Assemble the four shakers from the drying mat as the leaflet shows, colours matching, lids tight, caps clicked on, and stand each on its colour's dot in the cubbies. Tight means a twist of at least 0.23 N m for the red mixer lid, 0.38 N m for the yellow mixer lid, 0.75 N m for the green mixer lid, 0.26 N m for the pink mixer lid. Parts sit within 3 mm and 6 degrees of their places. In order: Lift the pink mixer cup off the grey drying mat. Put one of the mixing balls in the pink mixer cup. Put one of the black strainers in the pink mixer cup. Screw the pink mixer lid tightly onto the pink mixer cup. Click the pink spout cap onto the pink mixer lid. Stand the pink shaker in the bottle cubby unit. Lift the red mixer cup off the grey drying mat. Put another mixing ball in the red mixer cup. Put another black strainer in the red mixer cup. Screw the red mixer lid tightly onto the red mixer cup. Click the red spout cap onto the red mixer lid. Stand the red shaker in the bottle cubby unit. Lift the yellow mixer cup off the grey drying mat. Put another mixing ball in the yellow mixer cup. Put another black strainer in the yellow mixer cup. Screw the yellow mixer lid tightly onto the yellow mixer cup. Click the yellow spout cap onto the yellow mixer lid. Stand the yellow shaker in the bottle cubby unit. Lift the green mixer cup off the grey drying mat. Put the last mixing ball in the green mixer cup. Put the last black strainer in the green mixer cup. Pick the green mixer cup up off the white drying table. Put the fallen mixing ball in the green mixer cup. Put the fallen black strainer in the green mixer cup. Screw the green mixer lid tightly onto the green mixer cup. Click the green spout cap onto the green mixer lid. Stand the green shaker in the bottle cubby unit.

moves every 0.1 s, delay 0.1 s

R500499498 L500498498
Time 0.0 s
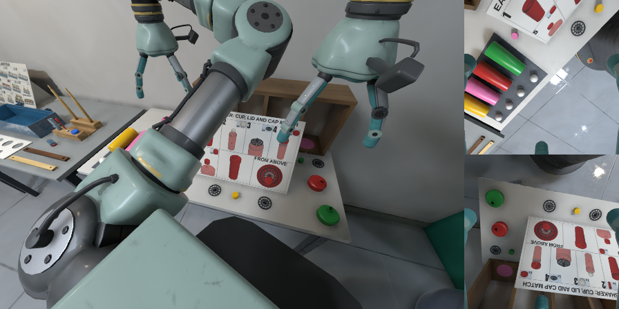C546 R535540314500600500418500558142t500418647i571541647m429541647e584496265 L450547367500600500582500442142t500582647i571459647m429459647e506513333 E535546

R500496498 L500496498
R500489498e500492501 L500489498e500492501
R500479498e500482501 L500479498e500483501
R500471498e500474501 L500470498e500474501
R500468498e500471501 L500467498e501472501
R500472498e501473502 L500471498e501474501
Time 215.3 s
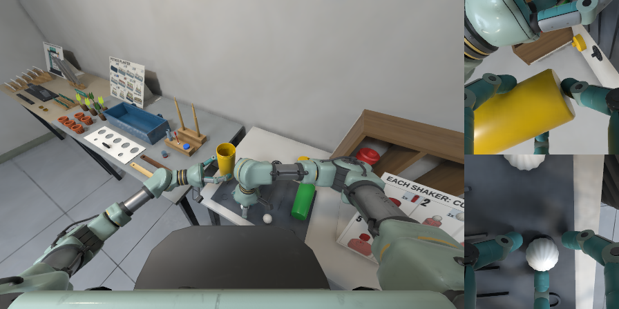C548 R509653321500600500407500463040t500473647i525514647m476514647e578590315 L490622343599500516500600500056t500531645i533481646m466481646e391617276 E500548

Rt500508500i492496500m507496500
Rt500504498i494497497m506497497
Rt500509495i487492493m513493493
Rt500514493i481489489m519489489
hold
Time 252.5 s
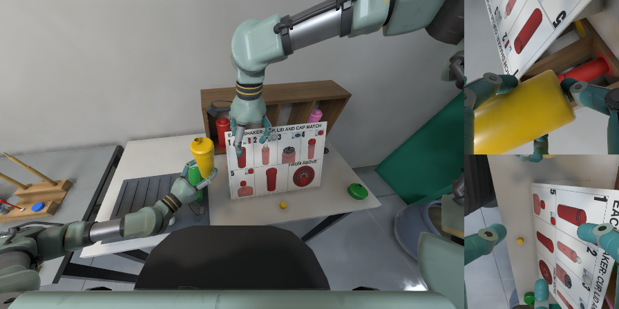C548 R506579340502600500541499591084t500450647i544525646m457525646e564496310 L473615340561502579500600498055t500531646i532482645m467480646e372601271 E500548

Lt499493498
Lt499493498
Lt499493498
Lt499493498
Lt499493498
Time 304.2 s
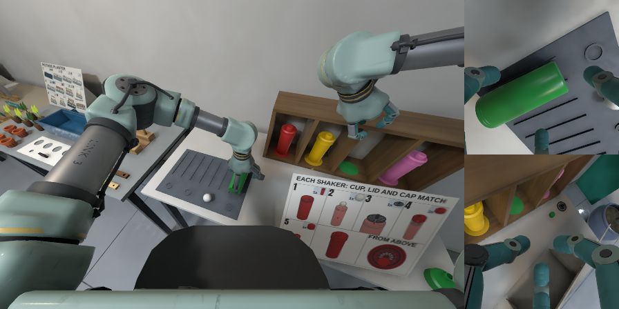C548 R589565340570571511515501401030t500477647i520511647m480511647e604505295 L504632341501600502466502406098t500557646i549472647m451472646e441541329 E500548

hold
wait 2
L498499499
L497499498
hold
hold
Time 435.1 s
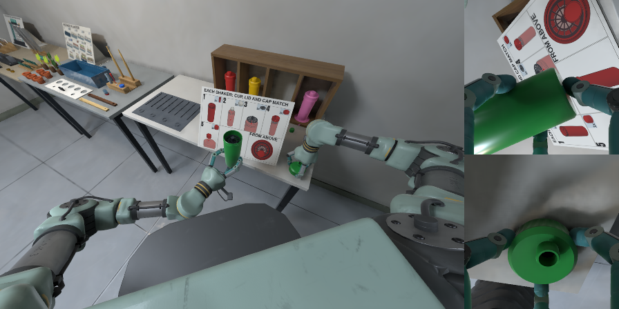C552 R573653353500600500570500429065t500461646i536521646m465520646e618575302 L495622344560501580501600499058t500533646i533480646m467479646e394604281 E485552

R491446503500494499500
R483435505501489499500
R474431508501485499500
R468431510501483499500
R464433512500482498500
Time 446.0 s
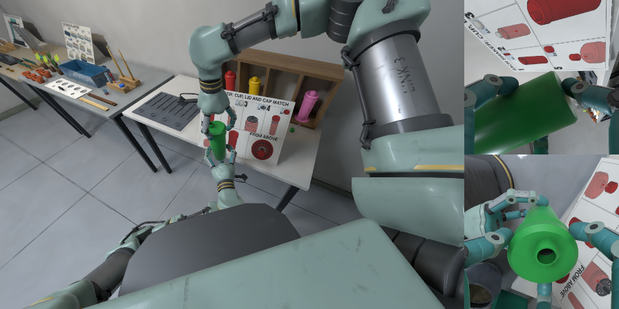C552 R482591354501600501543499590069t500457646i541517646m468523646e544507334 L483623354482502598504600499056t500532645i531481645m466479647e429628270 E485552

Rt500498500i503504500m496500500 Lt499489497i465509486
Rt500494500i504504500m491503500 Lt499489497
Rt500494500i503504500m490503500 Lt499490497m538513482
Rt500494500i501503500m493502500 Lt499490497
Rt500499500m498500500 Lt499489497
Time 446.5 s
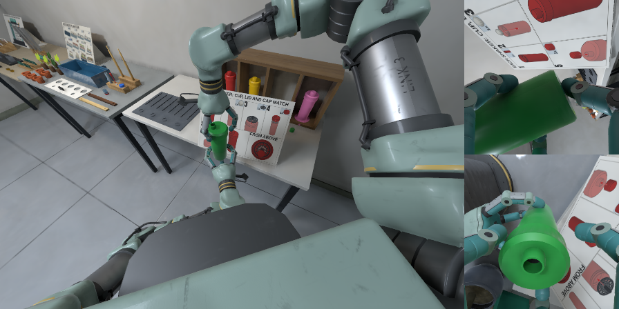C552 R482592354501600501544499590084t500450646i543523646m457526646e544507334 L483622354480501598504600500056t500532645i532482646m467478646e430629269 E485552

R499496498 Lt499489497i464508486
R499485498 Lt499489497m537514483
R500472498500499500500 Lt499489497
R507456497500494500500 Lt499489497
R516447494500488500500 L499498498500501500500t499489496
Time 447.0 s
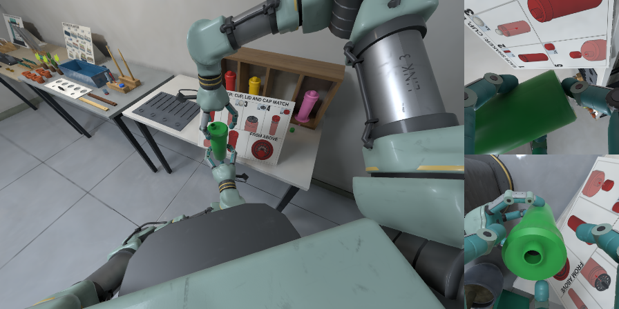C552 R482585354501600501543499590085t500450646i543524646m456525646e545504332 L483623354480501598504600500056t500532646i532482646m467478646e431629269 E485552

R531447490499483500500 L497495494500506500500t499489496m536514483
R543453487499480500500 L494492490500512501500t499489496e464489504
R553463484499478500500 L491488486500518501500t499489496e446483505
R555470484499478500500 L489486483500522501500t499489496e437477506
R551477485499481500500 L488486481500524500500t499489496e434473505
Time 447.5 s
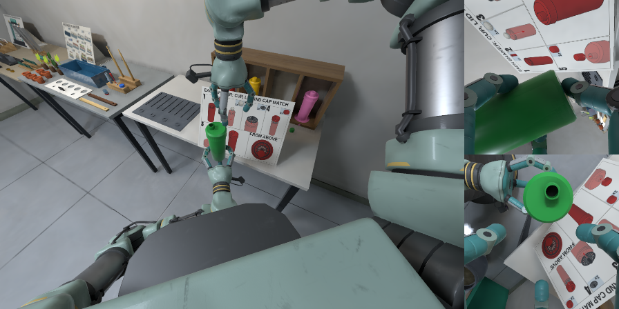C552 R496569351500600501521499598085t500450646i543524646m456525646e558498327 L481621351492501600503600500056t500532645i532482646m467478646e422627270 E485552

R543483487499485499500 L488486480500525500500t499489496
R528488490500490499500 L487486479500525500500t499489496
L487485479500524500500t499489496
L487485478500524500500t499489496m536515483
L487485477500524500500t499489496e444454497
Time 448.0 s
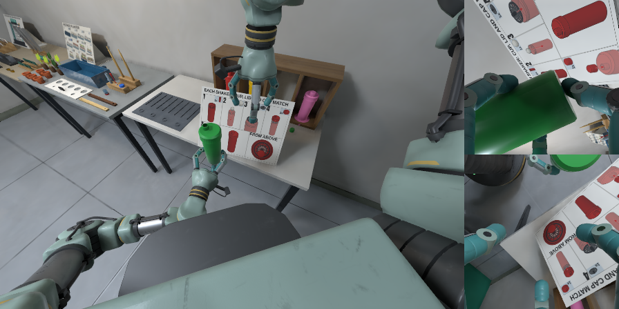C552 R509564347500600501504499600085t500450646i543524646m456525646e575497322 L477615343528501596503600498056t500532645i532482646m467478646e393612270 E485552

L487485477500525500500t499489496e447452495
L487486477500524500500t499489497i464507486e451452493
L489487478500521500500t499489497
L491489481500518501500t499489497
L494493487t499489496
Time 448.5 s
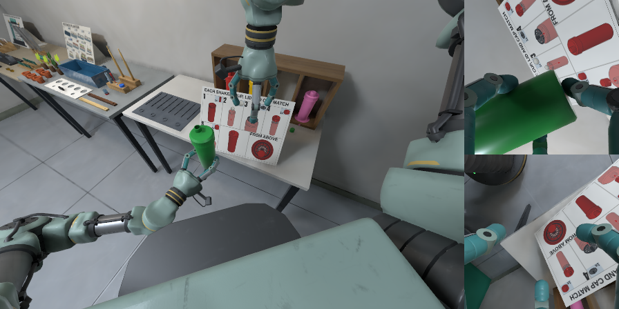C552 R510564347501600501504499600085t500450646i543524646m456525646e575497322 L474610334556501583502600497056t500532645i532482646m467478646e375596267 E485552

Lt499489496
L500498497t499489496
L501498499501501500500t499489496
Lt499489496
Lt499489496
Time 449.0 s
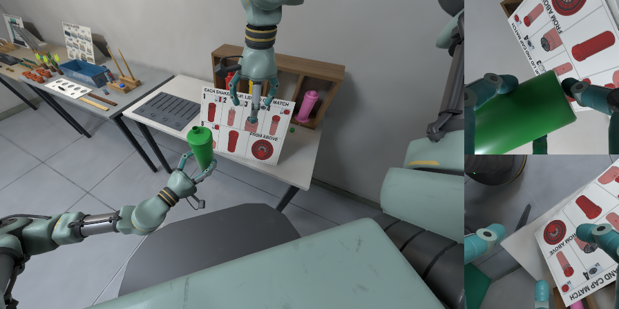C552 R509563347501600501504499600085t500450646i543524646m456525646e575497322 L473609333560501580501600497056t500532645i532482646m467478646e372593266 E485552

Lt499489496
Lt499489496m536515483
Lt499489497 B501497500
Lt499489497 B502490499
Lt499489496 B505478498
Lt499488496m536515483 B507465496
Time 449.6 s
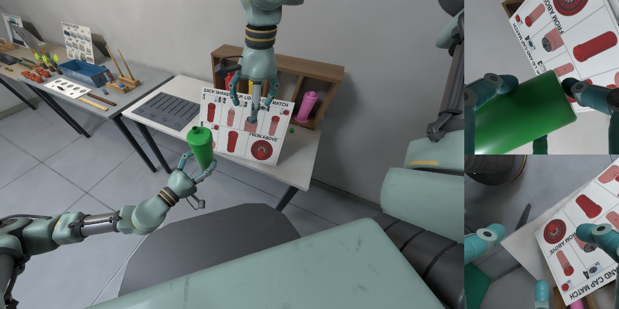C552 R510563347501600501504499600085t500450646i543524646m456525646e576497323 L473609333560501580502600498056t500532645i532482646m467479646e373593266 E485552

Lt499488496 B510453495
Lt499489496 B512444494
Lt499489496 B513438494
Lt499489496 B514434493
Lt499489497 B514432493
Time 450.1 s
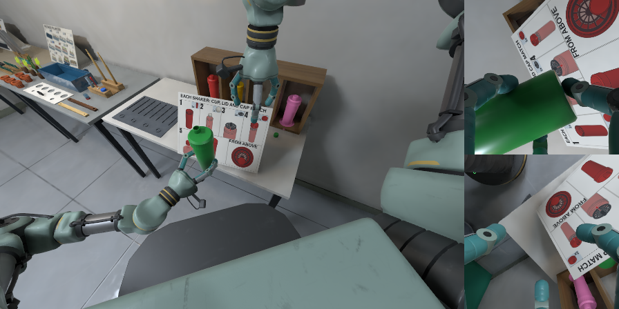C552 R510564347501600500504500600085t500450646i543524646m456525646e575497322 L473609333560501580501600497056t500532645i532482646m467479646e372593266 E485552

Lt499489497 B514433493
Lt499489497m536516483 B513436493
Lt499488496 B513442494
Lt499488496 B511449495
Lt499488496i465507486 B509459496
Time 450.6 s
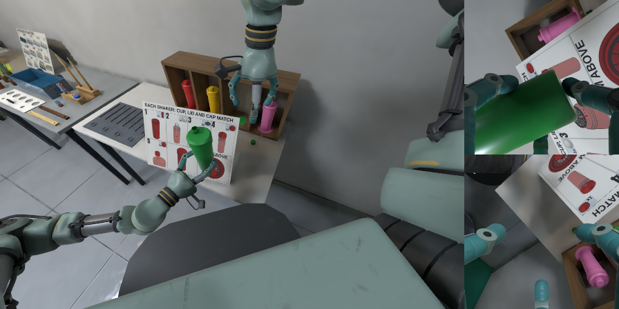C552 R509564347500600500504500600085t500450646i543524646m456525646e574497322 L473609332560501580501600497056t500532645i532482646m466479646e371593265 E485552

Lt499488496 B506471496
Lt499488496 B503484498
L496498497t499488496
Lt499488496
Lt499488496
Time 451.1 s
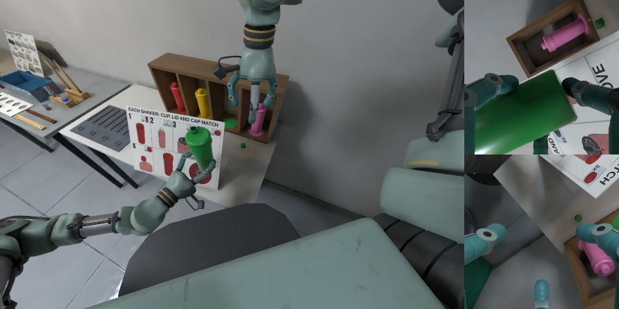C552 R508563346501600500504499600085t500450646i543524646m456525646e573497322 L472609332560501580501600498056t500532645i532482646m466479646e371593265 E485552

Lt499488496
Lt499488496
Lt499488496
Lt499488496
Lt499488496
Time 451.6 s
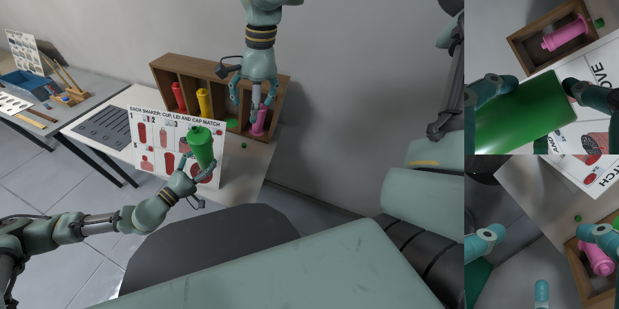C552 R509564347501600500504500600085t500450646i543524646m456525646e575497322 L473609333560501580501600498056t500532645i532482646m466479646e372593266 E485552

Lt499488496
Lt499488496
Lt499488496
Lt499488496
Lt499488496
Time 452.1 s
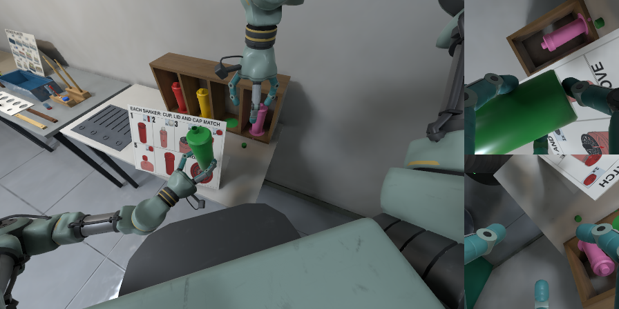C552 R509563347501600501504499600085t500450646i543524646m456525646e575497322 L473609333560501580502600498056t500532645i532482646m466479646e372593266 E485552

R500506506500500501500t500509500i492496500m508495500 Lt499488496
R497518518500499502500t500512500i489494500m511494500 Lt499488496
R495533532499498503500t500512500i489494500m510494500 Lt499488496
R494543543499498504500t500511500i490494500m510494500 Lt499488496
R494549548499498505500t500501500i499499500m501499500 Lt499488496
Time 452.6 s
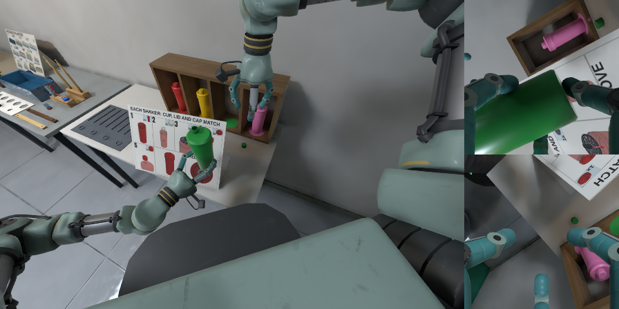C552 R508570353499600500503500600061t500462646i533519646m466520646e574501326 L473609333560501580501600498056t500532645i532482646m466479646e372593266 E485552

R494552549t500507498i490494497m510494497 Lt499488496
R495554547500499504500t500502500i497499500m502499500 Lt499488496i466507486
R496555544t500503501i497498501m503499501 Lt499488496
R497557542t500502502m501500502 Lt499488496
R499560539501501500500t500505499i492496498m507496498 Lt499488496
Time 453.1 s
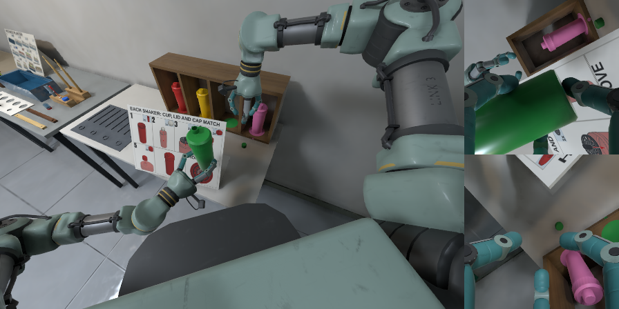C552 R506593374494600498501502600047t500468647i527515647m472516646e569522337 L473609332560501580501600498056t500532645i532482646m467479646e372593266 E485552

R500563535501502499500t500517494i478488490m521487491 Lt499488496
R501565530501503498500t500501500i501501500m500500501 Lt499488496
R502567525502504497500t500495502 Lt499488496
R503567520502504496500 Lt499488496
R504563515502504496500m495503501 Lt499488496
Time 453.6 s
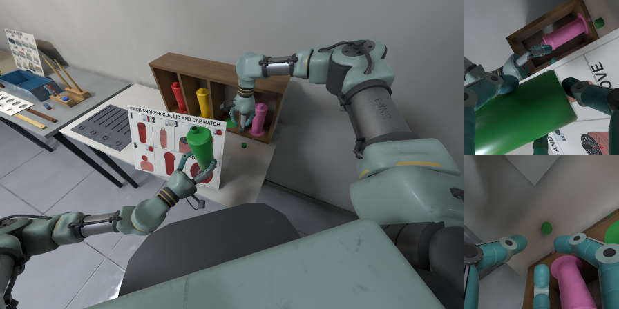C552 R506617385496600498505502600038t500472646i523513646m477513646e562537342 L473609332560501580501600498056t500532645i532482646m467479646e372593265 E485552

R503556510501503497500 Lt499488496
R502541505501502498500 Lt499488496
R502524501 Lt499488496
Lt499488496
Lt499488496
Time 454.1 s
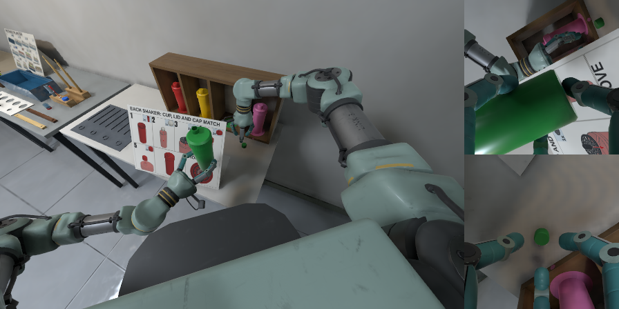C552 R507636389500600499508501600044t500470647i526515646m474515647e556551343 L473609332560501580502600498056t500532645i532482646m467479646e372593265 E485552

Lt499488496
Lt499488496
R501500500 Lt499488496i466506487
R507509503 Lt499488496
R512521505501500500500 Lt499488496
R514532506 Lt499488496
